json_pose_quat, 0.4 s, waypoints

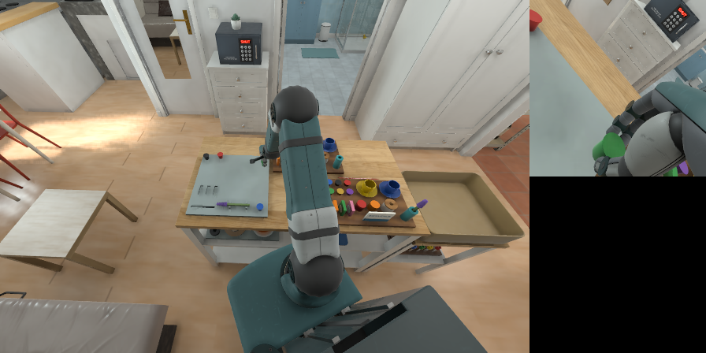R 624 -125 886, 4 -1 -100, 97 -24 4, 23, tips 16 27 124, 21 66 125, 4 63 126. Base. Head -24 53. Camera 8 143 1644, 55 -24 -80, -40 -91 0
{"arm": {"position": [0.624, -0.125, 0.886], "rotation": [0.016, 0.787, 0.617, 0.011], "gripper": 0.023, "thumb": [0.016, 0.027, 0.124], "index": [0.021, 0.066, 0.125], "middle": [0.004, 0.063, 0.126]}, "base": [0.000, 0.000, 0.000], "head": [-0.416, 0.920]}

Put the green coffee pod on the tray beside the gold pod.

{"arm": {"position": [0.718, -0.242, 0.890], "rotation": [0.023, 0.818, 0.574, 0.003], "gripper": 0.008, "thumb": [0.015, 0.031, 0.123], "index": [0.021, 0.063, 0.125], "middle": [0.004, 0.061, 0.125]}}
